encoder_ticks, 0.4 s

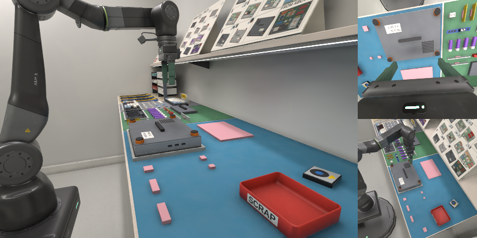R joints -22 22 62 0 96 24, 531 115 217, 0 0 -100, 3 100 0, 110. Torso joints 257. Base. Camera 358 -610 256, 27 93 -24, 96 -29 -3
1802,2300,2749,2048,3143,2315,110,257,0,0,2048

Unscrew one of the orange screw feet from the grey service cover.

1802,2300,2750,2048,3143,2316,110,257,35,-27,2048
